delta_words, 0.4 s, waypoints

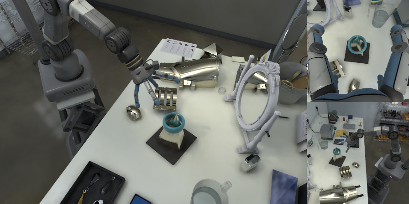R 11 584 496, 56 74 -38, -83 49 -28, 126, tips 0 -85 116, 84 0 116, 0 85 116, -85 0 116. Camera 865, -1 78 62, 100 1 0

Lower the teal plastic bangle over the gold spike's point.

R right 1 down 1 tipaway 0t500500500i500500500m500500500r500500500
